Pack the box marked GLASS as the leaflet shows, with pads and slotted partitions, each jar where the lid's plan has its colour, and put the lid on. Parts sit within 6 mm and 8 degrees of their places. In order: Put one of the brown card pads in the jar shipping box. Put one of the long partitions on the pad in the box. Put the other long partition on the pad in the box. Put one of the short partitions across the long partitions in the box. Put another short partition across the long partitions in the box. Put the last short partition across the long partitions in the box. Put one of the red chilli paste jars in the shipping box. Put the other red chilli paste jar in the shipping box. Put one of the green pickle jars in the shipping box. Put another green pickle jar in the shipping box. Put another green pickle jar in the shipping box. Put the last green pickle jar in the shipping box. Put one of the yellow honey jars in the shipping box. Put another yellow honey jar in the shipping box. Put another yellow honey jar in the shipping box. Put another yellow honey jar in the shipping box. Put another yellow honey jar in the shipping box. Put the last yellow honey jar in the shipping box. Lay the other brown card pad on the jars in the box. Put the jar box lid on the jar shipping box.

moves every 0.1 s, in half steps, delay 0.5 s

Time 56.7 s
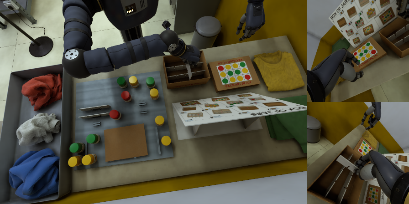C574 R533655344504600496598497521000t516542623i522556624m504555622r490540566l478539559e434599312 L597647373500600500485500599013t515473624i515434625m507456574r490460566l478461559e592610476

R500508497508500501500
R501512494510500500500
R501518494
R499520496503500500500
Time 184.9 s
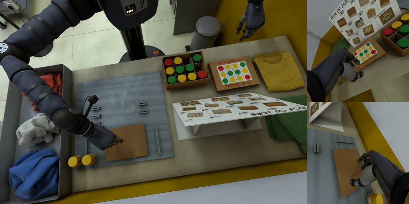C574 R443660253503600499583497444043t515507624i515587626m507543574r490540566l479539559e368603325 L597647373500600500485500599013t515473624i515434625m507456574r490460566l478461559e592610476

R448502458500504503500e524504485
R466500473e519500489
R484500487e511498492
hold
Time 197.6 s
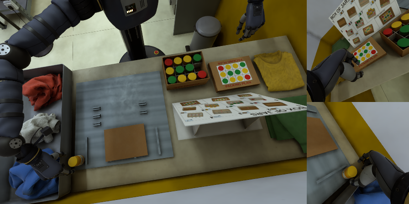C574 R399661229502600498561497421042t515508625i515585626m507544574r490540566l478539559e369604325 L597647373500600500485500599013t515473624i515434625m507456574r490460566l478461559e592610476

Rt501503499i501494499m500500499r500500499
Rt501508498i501488497m500500497r500500497l501500497
Rt501513498i501486497
Rm500500497r500500497
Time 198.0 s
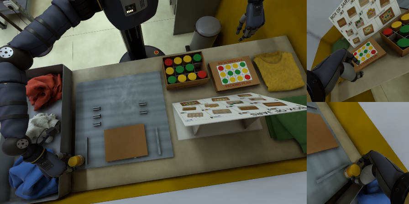C574 R399667228502600498561497421025t515518625i515573626m507544574r490540566l478539559e369607324 L597647373500600500485500599013t515473624i515434625m507456574r490460566l478461559e592610476

Rt501515497i502486497m500500497r500500497l501500498
Rm500500497l501500498
R500496500i502485497m500500497r500500497l500500498
R500478500m500500497r500500497l500500498
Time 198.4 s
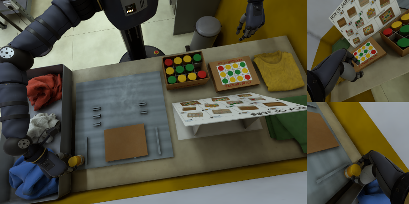C574 R399667228502600498561497421024t515518624i515571625m507544572r490540564l479539558e369607324 L597647373500600500485500599013t515473624i515434625m507456574r490460566l478461559e592610476

R501452502
R511426509m500500497r500501498l500501498e490470510
R526412519e486462515
R547420535e480466519
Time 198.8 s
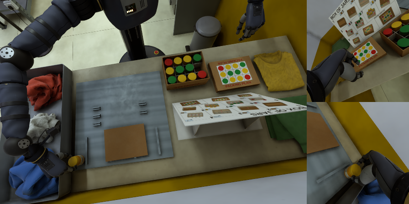C574 R399667228502600498561497421023t515519624i515571625m507544568r490540561l479539555e369607324 L597647373500600500485500599013t515473624i515434625m507456574r490460566l478461559e592610476

R565442550500498500500m500501498r499501498l500501499e474476526
R577468560e476486522
R584486566e481490518
R588496568r500502499l500501499
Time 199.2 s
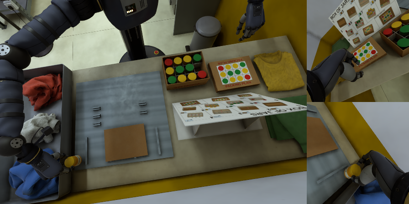C574 R401656230502600498561497421024t515519624i515571625m507544565r491540558l479540553e367601326 L596647373500600500485500599013t515473624i515434625m507456574r490460566l478461559e592610476

R586498566
R588498565
R588500565500498500500
R588500568e516478491
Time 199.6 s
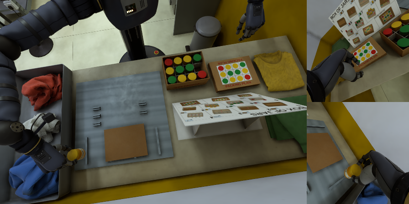C574 R415645241502600497562497421024t515519624i515571625m507545563r490541556l478541552e362597331 L597647373500600500485500599013t515473624i515434625m507456574r490460566l478461559e592610476

R588500568
R586498566
R586500566
R586500566502498499500
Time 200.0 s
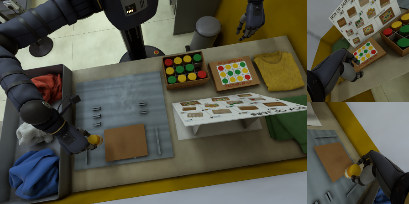C574 R437645257501600497562497422024t515519624i515571625m507545563r490543556l478542551e362596331 L597647373500600500485500599013t515473624i515434625m507456574r490460566l478461559e592610476

R586500566e547470476
R586498566e559464475
R588498568e563466475
R588498568e570470475
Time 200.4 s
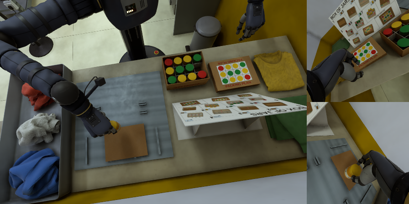C574 R453645270501600497562497422024t515519624i515571625m507545563r490543556l478542551e368591328 L597647373500600500485500599013t515473624i515434625m507456574r490460566l478461559e592610476

R586500566502498499500e577472477
R586500566e584474480
R585500567e589476483
R585498567e595476489
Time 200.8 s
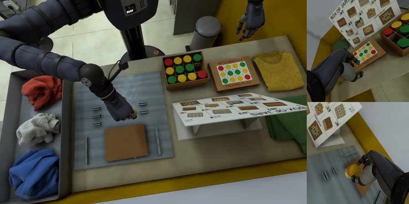C574 R472645284501600497563497422024t515519624i515571625m507545563r490543556l478542551e380584322 L597647373500600500485500599013t515473624i515434625m507456574r490460566l478461559e592610476

R586498566e599480494
R586500566500498500500e600482500
R586500566e602486506
R586498566e601490511
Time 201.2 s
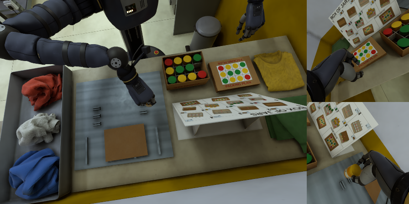C574 R491645299502600498563497423024t515519624i515571625m507545563r490543556l478542551e398578318 L597647373500600500485500599013t515473624i515434625m507456574r490460566l478461559e592610476

R585498567e602492519
R585500567e601496524
R586500566e599502528
R586498566e596502535
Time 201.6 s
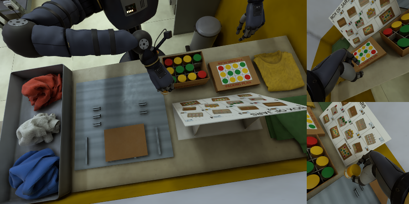C574 R510645313501600498564497423024t515519624i515571625m507545563r490543556l478542551e420574317 L597647373500600500485500599013t515473624i515434625m507456574r490460566l478461559e592610476

R584498566e591504541
R580500564499498498500e583524534
R571502555e571548521
R547510535e549556507
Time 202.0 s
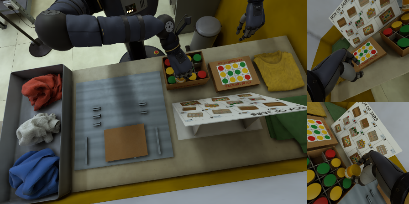C574 R529646328501600498564497423024t515519624i515571625m507545563r490543556l478542551e442574322 L597647373500600500485500599013t515473624i515434625m507456574r490460566l478461559e592610476

R523520518e528550497
R507514507e511530495
hold
hold
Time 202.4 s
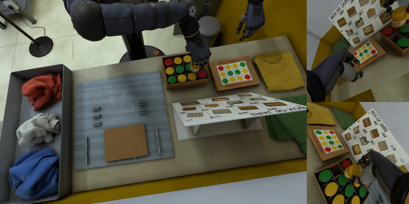C574 R548645342501600497565497424024t515519624i515571625m507545563r490543556l478542551e461579329 L597647373500600500485500599013t515473624i515434625m507456574r490460566l478461559e592610476

hold
hold
hold
hold
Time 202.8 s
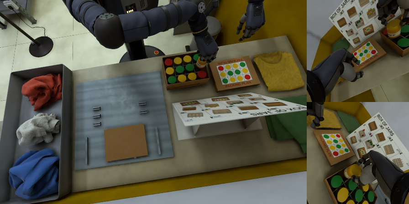C574 R553648345502600497565497424024t515519624i515571625m507545563r490543556l478542551e464586329 L597647373500600500485500599013t515473624i515434625m507456574r490460566l478461559e592610476

R500516500e503524493
R498536501503500500500e502550486
R497552500e503568483
R499556498e505578487
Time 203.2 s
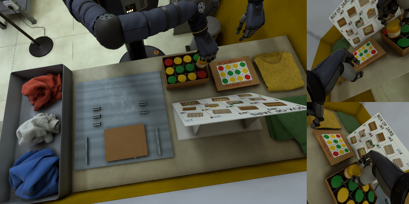C574 R553648345502600497565497424024t515519624i515571625m507545563r490543556l478542551e464586329 L597647373500600500485500599013t515473624i515434625m507456574r490460566l478461559e592610476

R500550500e503572490
R498542501e501560494
R498534501e500546497
R498526501e500534497
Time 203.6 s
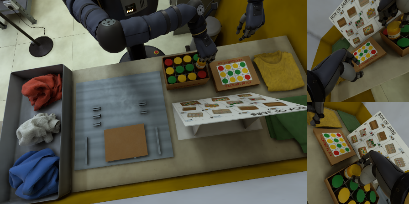C574 R553654346502600498565498424024t515519624i515571625m507545563r490543556l478542551e465595326 L597647373500600500485500599013t515473624i515434625m507456574r490460566l478461559e592610476

R500514500e500520500
hold
Rt500514498
hold
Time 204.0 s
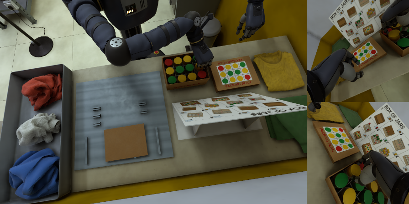C574 R552664346502600499565498424024t515519624i515571625m507545563r490543556l478542551e465608325 L597647373500600500485500599013t515473624i515434625m507456574r490460566l478461559e592611476

hold
R499502498e500506500 L482500486498500501500t500494500i500505500
Re496518498 L463500472500500503500
R499502498 L444500456500500503500t500497500i500503500
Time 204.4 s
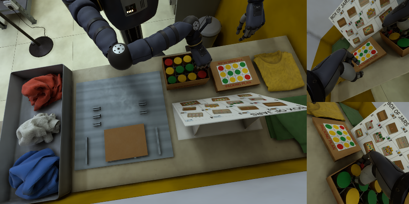C574 R553667346502600499565498424024t515519624i515571625m507545563r490543556l478542551e465611325 L597647373500600500485500599013t515473624i515434625m507456574r490460566l478461559e592610476

R500500500e501516502 L428498443498500504500t501491497i502509497r500500499
R500480500 L419500438499500506500t500499500i500501500r500501500e520514424
R495460496 L418498436t501492498i501508498m500500499r500500499e517512414
R476450483500504497500 L416498434501500504500t501486495i502514495m500500497r500500497l501500497e515512411
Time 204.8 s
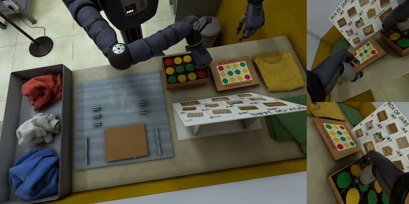C574 R553667346502600498565498424024t514518624i515571625m507545563r490543556l478542551e465613325 L594647371499600500485500599009t515470624i515436626m507456574r490460566l478461559e593611473

R451456469502510496500 L415500435499500506500t502479492i504521491
R428472453502512496500 L414500434499500506500t499507502i499492502m499500502r500500501l501500501
R412490442502510496500 L414500434499502506500m499500502r500500502l500500502
R407500438503510498500 L415498435498500504500
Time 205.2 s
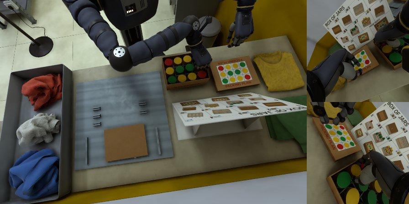C574 R553665345502600499565498424024t514518624i515571625m507545563r490543556l478542551e464612324 L579647359496600499485500599001t515464623i516442625m507456574r490460566l478461559e597614457

R406500437503512498500e398504464 L415498435498500504500m500500501r500500501l500500501
R405500440502512496500e393498471 L415500435499500506500
R408502440502510496500e392498479 L416500437499500506500
R408502440505510497500 L418500436498500504500
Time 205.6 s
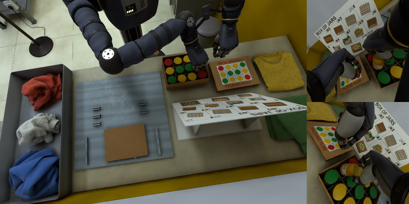C574 R541657338505600499559496420024t515519624i515571625m507545563r490543556l478542551e450611316 L560647345492600499485500599000t515460622i517446623m506456573r490460564l479461558e598617436

R407500438505510497500 L416498434498500504500e455498409
R407500438502510496500 L416500434499500506500e451496414
R409498437502512496500 L418502433499500506500e448496419
R408500440503512498500 L421506431498500504500
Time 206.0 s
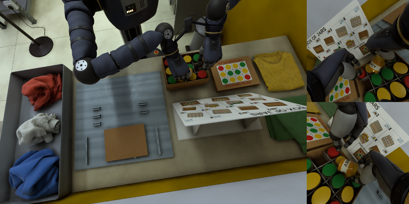C574 R518657323509600501552496414024t514519624i515570625m507545563r490543556l478542551e427612310 L539647329488599499485499599004t515467624i516440625m506456574r490460566l479461559e592620414

R408500440503510498500 L425508428498500504500
R408498440502510496500t502515497e399498535 L426510427497500507500
R408498440502512496500e403494540 L428514423
R407498438502512496500e409496545 L434518422498498504500
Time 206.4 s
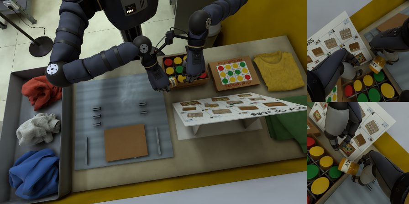C574 R500657311512599502545497411024t514519624i515570625m507545563r490543556l478542551e402613310 L523647316485599498485499599004t515467624i516440625m506456574r490460566l479461559e582619395

R409498437502510496500e416498548 L438522419497498507500
R410498439502510496500e424496549 L438522416496500505500
R408498440504512495500e436496548 L439526418496500505500e414494455
R408498440504512495500e443496548 L443534423496500505500e415478460
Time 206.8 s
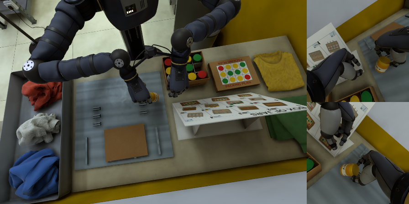C574 R480657298515599504538498407023t514519624i515570625m507545563r490543556l478542551e380613318 L506649300481598498485499599004t515467624i516440625m506456574r490460566l479461559e567619380

R408498440502512496500e451494542 L450546430496500505500e418476468
R408498440502512496500 L468562452e440492481
R408500440502512496500 L487572475
R411508441502512496500 L500564490
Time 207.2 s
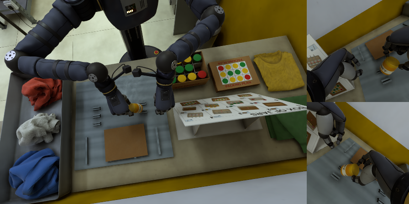C574 R458657283519598504529499404023t514519624i515570625m507545563r490543556l478542551e364612328 L490654280477597497485499599004t515467624i516440625m506456574r490460566l479461559e548619369

R419520445502510496500 L503546498
R442548463500506497500 L503524500
R467570482
R488566494
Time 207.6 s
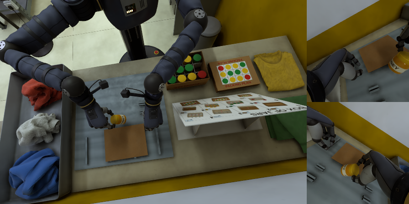C574 R440657271522597505521500402023t514519624i515570625m507545563r490543556l478542551e355611337 L482665270475597497485500599004t515467624i516440625m506456574r490460566l479461559e534619364

R499548498t503514498
R501524502
R500506500500502500500
R500500500
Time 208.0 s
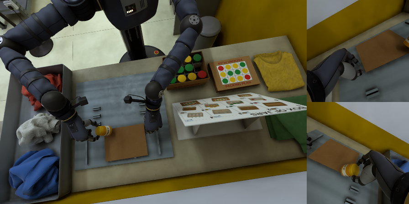C574 R425665261525597505516501401023t514519624i515570625m507545563r490543556l478542551e352612340 L482673269474597496485500599004t515467624i516440625m506456574r490460566l479461559e533622364

R500500500500500500500
hold
hold
R501480502500500503500t501519496i502483496m500500501 L500480500
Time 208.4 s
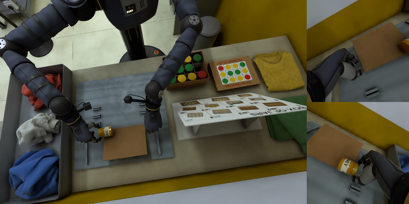C574 R424673261525597505515501401024t515519625i515570625m507545563r490543556l478542551e352613340 L482674269474597496485500599004t515467624i516440625m506456574r490460566l479461559e533622364

R502456499497500507500t502531491i504472490r500500501l501500501 L503456500
R506432491498502511500t503539486i506464485 L513436501
R512424479498502514500i506464484 L527428503
R522448452497502517500t504540485i507462483m500500499r500500499 L548444505e540468508
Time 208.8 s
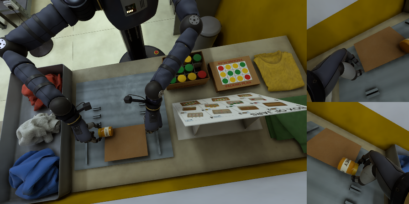C574 R424673260525597505515501401024t516519625i515570625m507545563r490543556l478542551e352614340 L482673269474597496485500599004t515467624i516440625m506456574r490460566l479461559e533622364

R531486429497502517500l500500499e560498440 L565470505501502502500e547478511
R526530440498500511500e551500451 L560490502e537496511
R513558466 L541498503e526504509
R500560490 L518500504e512504504
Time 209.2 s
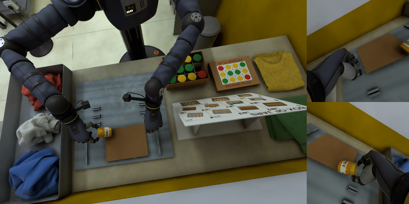C574 R425661258518598503514500401022t515520624i514570625m507545563r490543557l479542552e354612337 L485661269475597496485500599004t515467624i516440625m506456574r490460566l479461559e537616365

R497542500
R501522502
R503510500
hold
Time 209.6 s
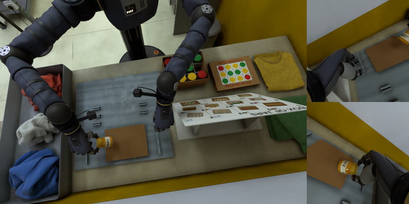C574 R430665246510600502514501401022t515521624i515570625m507545563r490543556l478542551e364613328 L497658270474596497486500599004t515467624i516440625m506456574r490460566l479461559e545614367

hold
hold
R500482500500500497500 L480500497
R500460503501500494500 L461502493
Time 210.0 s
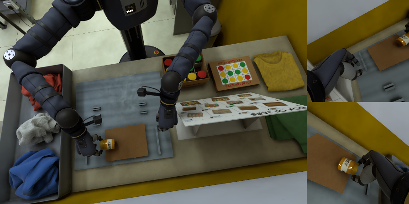C574 R429671246510599501514500401022t515521624i515570625m507545563r490543556l478542551e365615328 L497657270474596496486500599004t515467624i516440625m506456574r490460566l479461559e545614367

R493440515502500489500 L443516492502500499500
R486436532503500483500 L435534492
R481466556503500483500 L452552495
R478510569502500486500 L478562496
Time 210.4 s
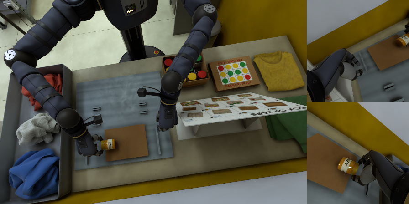C574 R430670246512599502514500401022t515521624i515570625m507545563r490543556l478542551e364614328 L496657270474596496486500599004t515467624i516440625m506456574r490460566l479461559e544614367

R486548549501500492500 L494556499
R495566521502500496500 L500540500e497514502
R501560504 L502522499
R500542500
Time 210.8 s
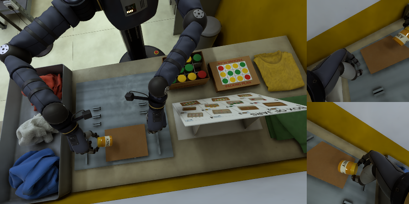C574 R427659253521598503514500401022t515521624i515570625m507545563r490543556l478542551e357612334 L484664268474597498486499599004t515467624i516440625m506456574r490460566l479461559e534618364

R500520503
R501506502 L501498502
R500502500
hold
